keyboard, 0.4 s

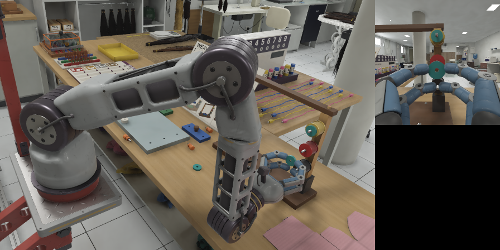R 329 486 661, 74 -31 59, 62 -1 -78, 23, tips 19 -20 130, 18 19 132, -18 9 128, -18 -10 128. Base. Camera 648, 4 51 86, 100 -8 0

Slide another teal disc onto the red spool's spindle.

> d23 r11 w18 x15
